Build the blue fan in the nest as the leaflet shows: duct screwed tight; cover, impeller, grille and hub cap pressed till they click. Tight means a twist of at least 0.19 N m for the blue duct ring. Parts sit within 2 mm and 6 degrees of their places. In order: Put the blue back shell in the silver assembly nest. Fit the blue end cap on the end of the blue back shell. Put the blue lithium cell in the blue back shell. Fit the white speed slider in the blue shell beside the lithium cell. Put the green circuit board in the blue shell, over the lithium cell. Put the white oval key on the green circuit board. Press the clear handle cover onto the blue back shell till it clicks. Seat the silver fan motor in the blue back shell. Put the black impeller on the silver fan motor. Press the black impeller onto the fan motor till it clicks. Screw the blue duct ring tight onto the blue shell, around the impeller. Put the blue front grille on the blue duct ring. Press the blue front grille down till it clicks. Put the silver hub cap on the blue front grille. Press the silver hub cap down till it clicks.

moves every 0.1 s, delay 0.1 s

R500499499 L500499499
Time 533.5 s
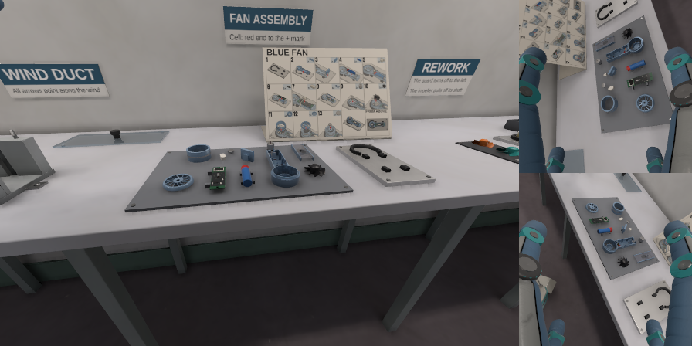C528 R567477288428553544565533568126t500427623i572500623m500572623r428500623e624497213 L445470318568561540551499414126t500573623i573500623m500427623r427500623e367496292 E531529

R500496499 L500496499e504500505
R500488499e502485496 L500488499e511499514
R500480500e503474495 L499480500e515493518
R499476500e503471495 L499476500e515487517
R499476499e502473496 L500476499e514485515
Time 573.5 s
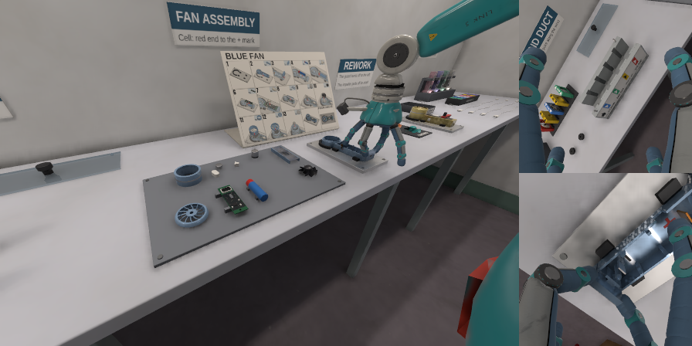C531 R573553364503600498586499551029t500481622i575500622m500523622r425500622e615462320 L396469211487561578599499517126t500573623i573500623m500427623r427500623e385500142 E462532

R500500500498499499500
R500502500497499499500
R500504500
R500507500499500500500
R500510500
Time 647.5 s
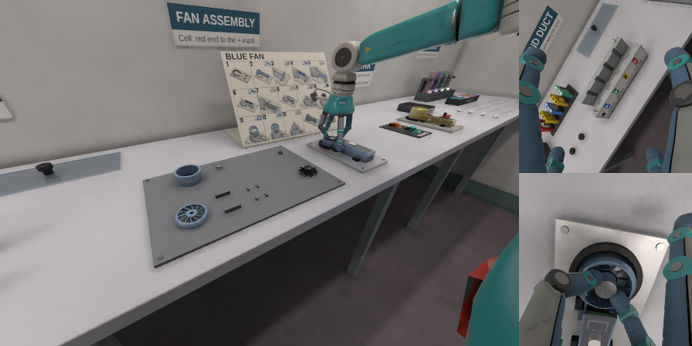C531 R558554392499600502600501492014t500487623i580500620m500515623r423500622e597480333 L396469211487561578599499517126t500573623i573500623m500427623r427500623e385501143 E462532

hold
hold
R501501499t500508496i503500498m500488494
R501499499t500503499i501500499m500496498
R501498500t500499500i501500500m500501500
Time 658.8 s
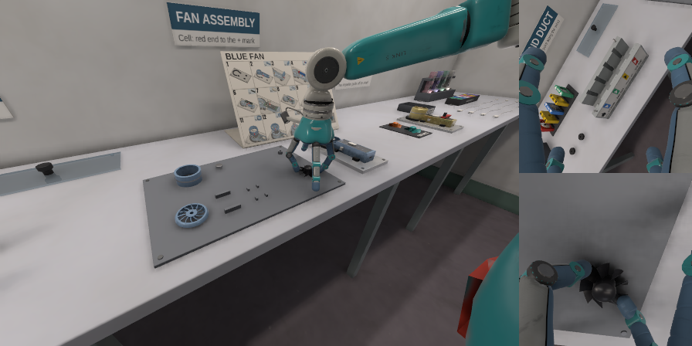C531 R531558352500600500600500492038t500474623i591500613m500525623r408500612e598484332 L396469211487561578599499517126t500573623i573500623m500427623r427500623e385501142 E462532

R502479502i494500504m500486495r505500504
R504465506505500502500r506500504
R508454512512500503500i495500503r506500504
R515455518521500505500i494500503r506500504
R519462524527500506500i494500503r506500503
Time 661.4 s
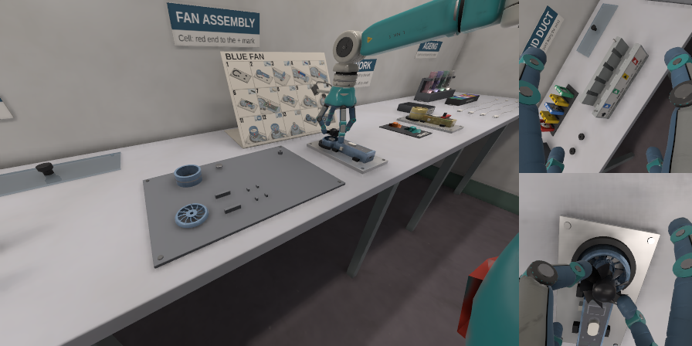C531 R558549392499600501600501492038t500474623i576500622m500525623r424500622e597478333 L396469211487561578599499517126t500573623i573500623m500427623r427500623e385501142 E462532

hold
hold
R500501499
R500502499499500501500
R500502499
R501502500
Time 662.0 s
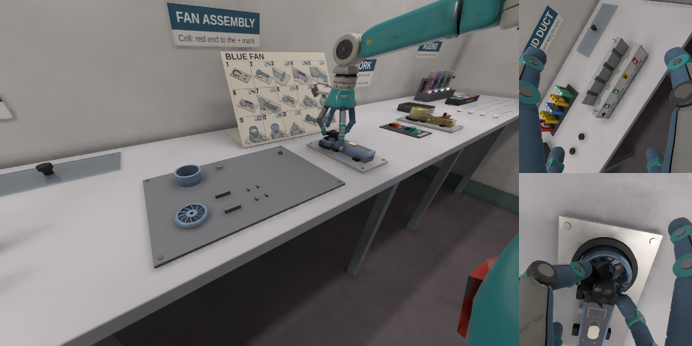C531 R558550392499600500600501492038t500474623i576500622m500525623r424500622e597479333 L396469211487561578599499517126t500573623i573500623m500427623r427500623e385501142 E462532

R501502500
R500502500
R500502499
R500502499
hold
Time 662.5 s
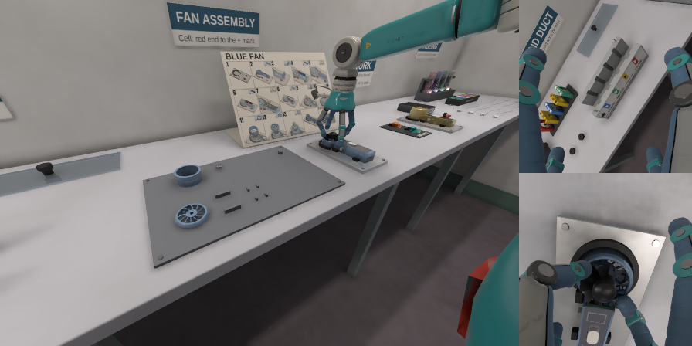C531 R558552392499600500600501492038t500474623i576500622m500525623r424500622e597479333 L396469211487561578599499517126t500573623i573500623m500427623r427500623e385501142 E462532

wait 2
Rt500505498m500493498
R501499500t500499500m500499500
Rt500498500m500501500
R500499500t500497500m500503500
Rt500497500m500504500
hold
Ri507500497m500503500r493500497
Ri513500493m500502500r488500494
Ri516500490m500502500r488500493
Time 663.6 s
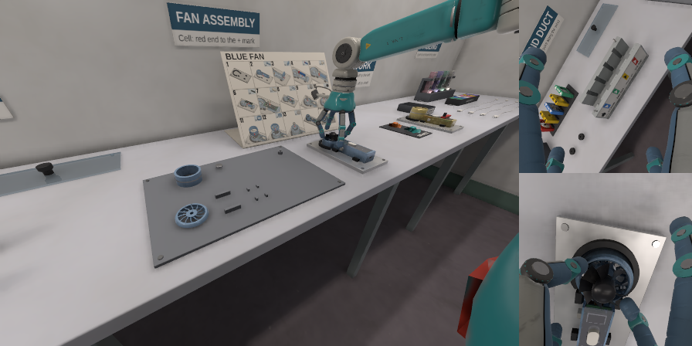C531 R558552392499600500600501492047t500469623i581500620m500530623r419500619e597479333 L396469211487561578599499517126t500573623i573500623m500427623r427500623e385501142 E462532

Ri513500491r487500491
R500496500
R501492500i506500495r492500494
R501489499r495500496
R500487499
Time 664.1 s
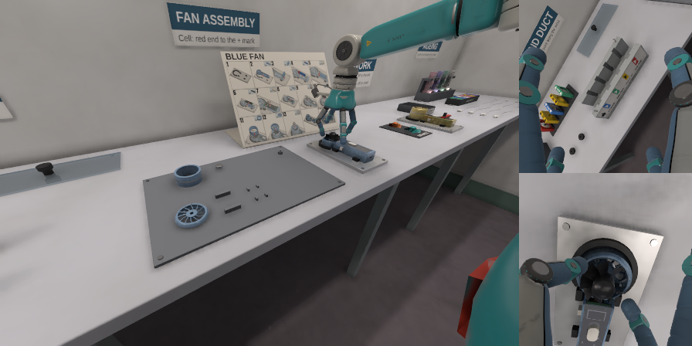C531 R558549392498600500600502492049t500469623i595500610m500531623r405500610e597478333 L396469211487561578599499517126t500573623i573500623m500427623r427500623e385501142 E462532

R500489500t500499500
Ri501500499
hold
hold
R501497499501500499500t500508500m500492500
R501495498t500512500m500488500
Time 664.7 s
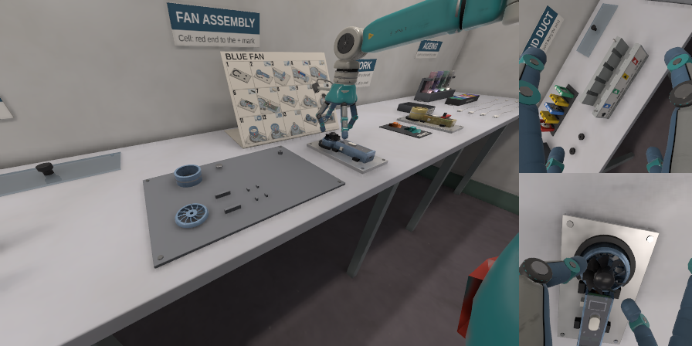C531 R558547392499600500600501492048t500470623i596500608m500531623r404500609e598477333 L396469211487561578599499517126t500573623i573500623m500427623r427500623e385501142 E462532

R500496499500500499500t500512500m500488500
Rt500512500m500487500
Rm500492500
Rt500504498i499500501m500493497r501500501
Rt500503500i501500500m500496500r500500499
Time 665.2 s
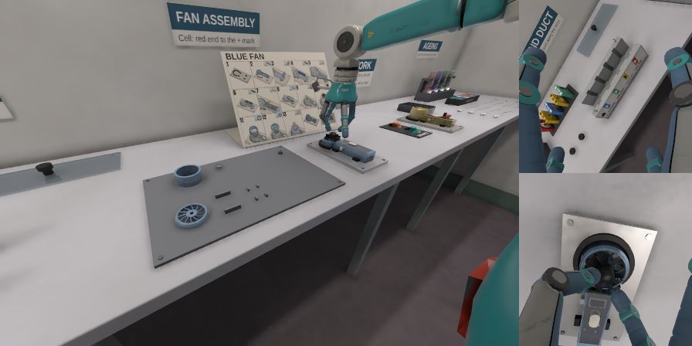C531 R558546392500600500600500492016t500485623i596500608m500515623r404500609e598477333 L396469211487561578599499517126t500573623i573500623m500427623r427500623e385501142 E462532

Rt500502500i500500501m500497499
Rt500505499i498500502m500493498r501500501
Rt500502500i499500500m500498500r498500498
Rt500501499m500497499r498500498
Rt500504498i499500501m500494497r499500499
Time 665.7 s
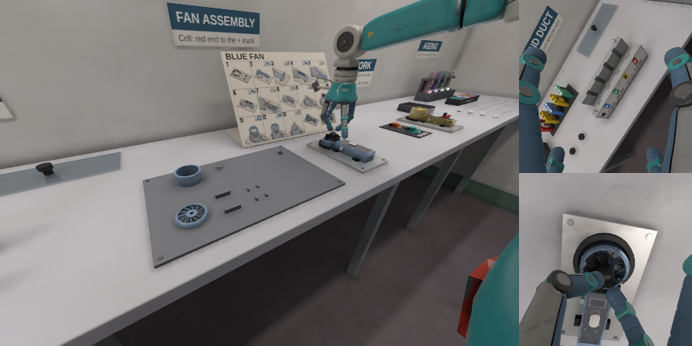C531 R558546392500600500600500492008t500489622i594500610m500510622r406500611e598477333 L396469211487561578599499517126t500573623i573500623m500427623r427500623e385501142 E462532

Rt500500501i502500498m500499500r498500498
Rt500503499i502500498m500496498r498500499
Rt500505498i499500501m500494497r501500501
R501500499t500499500i502500498m500501501r497500497
R501502499t500501499i502500498m500498499r499500499
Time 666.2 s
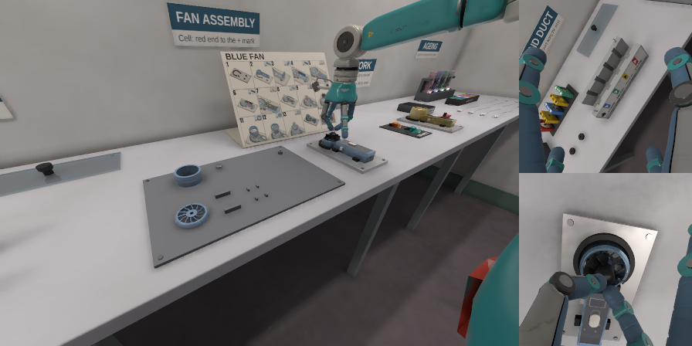C531 R558546392500600500600500492000t500493621i592500612m500505620r406500611e598477333 L396469211487561578599499517126t500573623i573500623m500427623r427500623e385501142 E462532

R500505500t500496503i503500497m500506504r498500498
R500506500i503500497m500505503r497500497
R500506500i502500498
R501508499m500505503
R501510499t500498501i502500498m500506503
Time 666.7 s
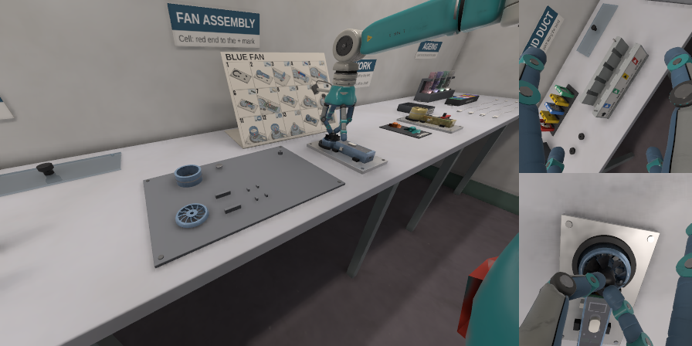C531 R558548393500600501600500492002t500491623i592500612m500506621r406500611e597478334 L396469211487561578599498517126t500573623i573500623m500427623r427500623e385501143 E462532

R501512499i502500498m500507504
R501512499t500497501i502500498m500508504
Rm500509505
Rm500510506
Rt500496502i504500497m500511506
Rt500500501i506500495m500504502r498500498
R501509499t500501499i504500497m500501501r497500497
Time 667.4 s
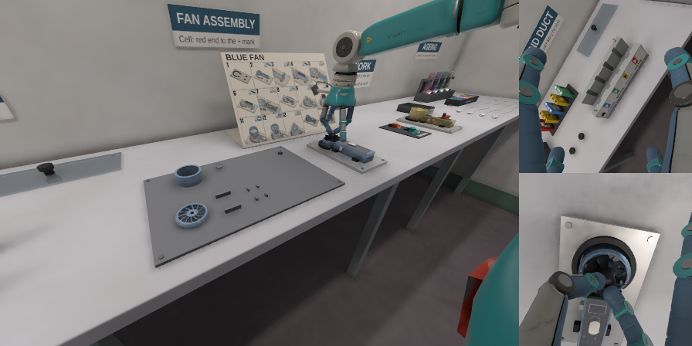C531 R558548393499600501600501492003t500491622i591500613m500507620r406500611e597478334 L396469211487561578599498517126t500573623i573500623m500427623r427500623e385501143 E462532

R499496498t500494501i503500497m500509503
R495480496501499499500t500480502i503500498m500522504
R481466490509495500500t500471502m500531503
R468462482518492501500t500475500i503500497m500526501
R459469476526490503500
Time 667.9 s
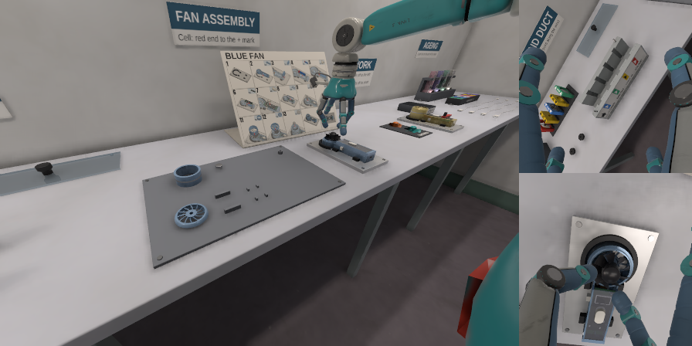C531 R552539389500600509600500497044t500470624i595500610m500528624r407500611e601471331 L396469211487562578599499517126t500573623i573500623m500427623r427500623e385501142 E462532

R454477474529488505500
R449483471524486505500
R446487471517486505500
R445491472508486503500
R445494472502486502500
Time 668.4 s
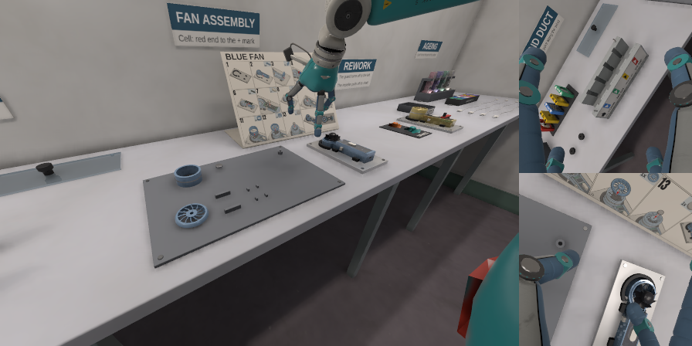C531 R526529377486587547598505521066t500460623i596500608m500539623r407500611e600471332 L396469211487561578599499517126t500573623i573500623m500427623r427500623e385501143 E462532

R445497473500486501500
R446499473499486500500
R446502473499486500500e461516514
R446505473499486500500e458515512
R446508473496486498500e452514510
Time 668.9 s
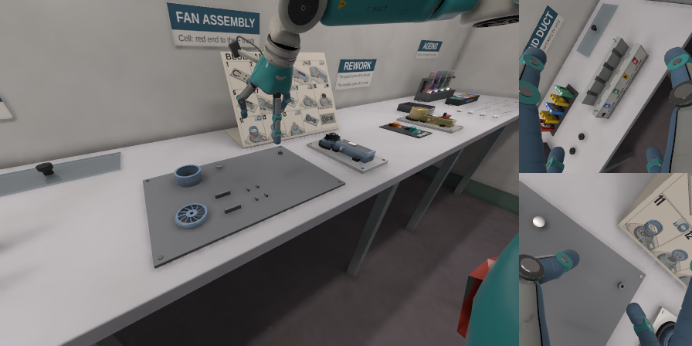C531 R499528364475587542590506543066t500460623i596500608m500539623r407500611e585479339 L396469211487561578598499517126t500573623i573500623m500427623r427500623e385501142 E462532

R447511474491487493500
R448514476484488486500
R451520478480488480500
R455526480480489480500
R463532482484491483500
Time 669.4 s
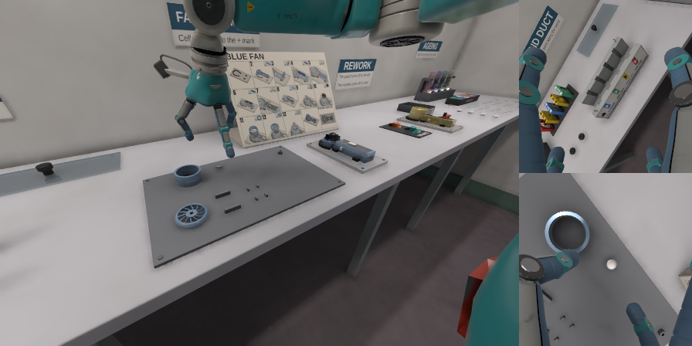C531 R471536350485597516578502562066t500460623i596500608m500539623r407500611e552484342 L396469211487561578598499517126t500573623i573500623m500427623r427500623e385501142 E462532

R477530488491494490500
R490523495
R499512499
R501504500
hold
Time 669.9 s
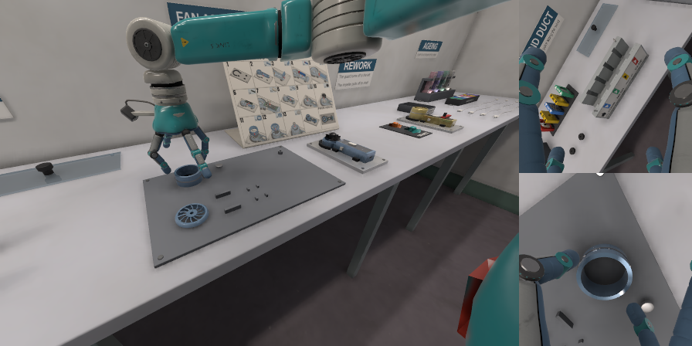C531 R460550345500600500572500569066t500460623i596500608m500539623r407500611e532490336 L396469211487562578599499517126t500573623i573500623m500427623r427500623e385501142 E462532

hold
R501505500
R501511500
R501511499
R501507499
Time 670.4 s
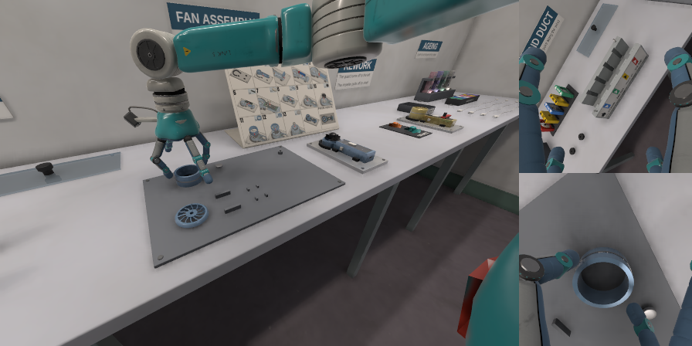C531 R460554345500600500572500569066t500460623i596500608m500539623r407500611e532491335 L396469211487562578599499517126t500573623i573500623m500427623r427500623e385501142 E462532

hold
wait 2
Rt500505500m500495500r497500497
hold
Rm500495500
R500499500t500505500m500494500
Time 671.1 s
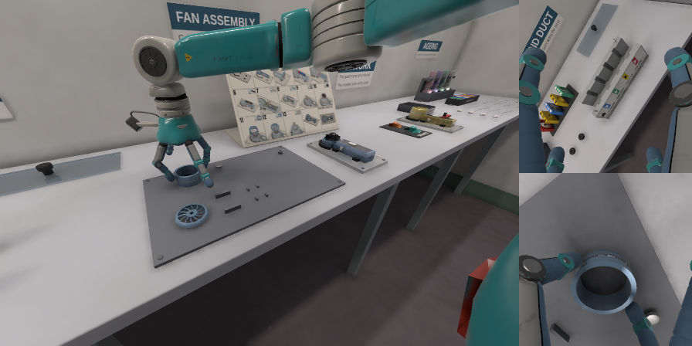C531 R460555345500600500572500569059t500464623i596500608m500536623r407500611e532492335 L396469211487561578599499517126t500573623i573500623m500427623r427500623e385501142 E462532

Rm500494500
Rt500504500m500494500
Rt500509497i498500502m500485495r498500498
Rt500520492i496500504m500470486r501500500
Rt500529486i495500504m500461477r503500502
Rt500528487i495500504m500462479r504500503
R501493499t500529487i495500504m500462479r503500502
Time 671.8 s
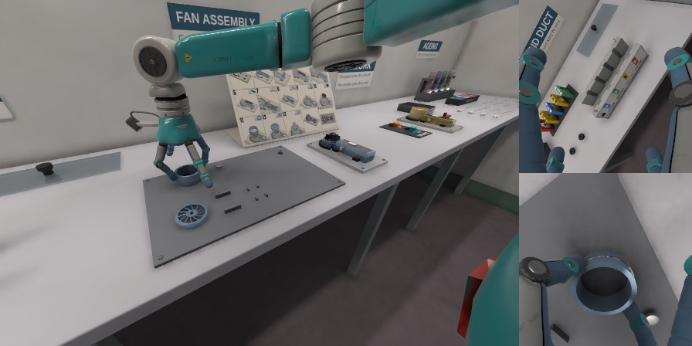C531 R460555345500600500572500569050t500467622i592500612m500531623r411500615e532492335 L396469211487561578599499517126t500573623i573500623m500427623r427500623e385501142 E462532

R502483500500499500500i495500504r502500501
R509470504502498502500i494500504
R520459509506495506500
R532457515512493511500i494500504r498500499
R541463518519491515500i494500503
